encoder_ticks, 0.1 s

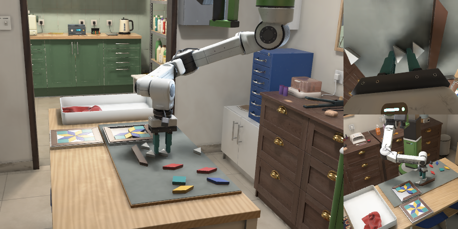R joints -15 69 -98 95 -112 85 -38, 499 415 34, 0 0 -100, 49 87 0, 33. Torso joints 486. Base. Camera -450 1380 565, 66 -70 -28, -72 -69 2
1875,2832,933,3129,777,3011,1618,33,486,0,0,2048

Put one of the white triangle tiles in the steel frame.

1875,2832,933,3128,776,3010,1617,23,486,0,0,2048
